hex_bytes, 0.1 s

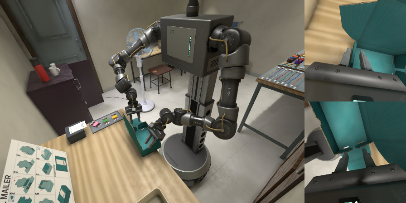R -176 690 703, 0 98 -21, -90 -9 -42, 43. L -80 689 502, -57 75 -34, -51 1 86, 27. Base. Camera 1584, -5 60 80, 100 8 0

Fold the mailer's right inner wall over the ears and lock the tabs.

7BC7E67E77C88A888CAD07FD8417F578D7BB8ADBE3800800800
